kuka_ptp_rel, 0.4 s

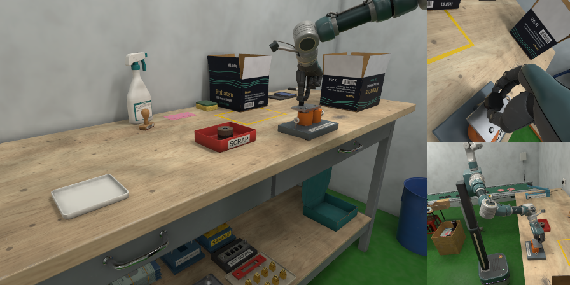R joints 25 77 -49 98 37 -79 110, 430 -517 120, 0 1 -100, 16 -99 -1, 27, tips 16 26 124, 24 69 125, 7 67 125, -10 43 56, -22 42 51. Torso joints 915. Base. Camera 47 442 317, 60 -72 -35, -77 -63 -2

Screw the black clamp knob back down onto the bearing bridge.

PTP_REL {A1 7.86, A2 -15.30, A3 7.13, A4 -19.20, A5 4.73, A6 -27.46, A7 25.08}
GRIP(10.6)
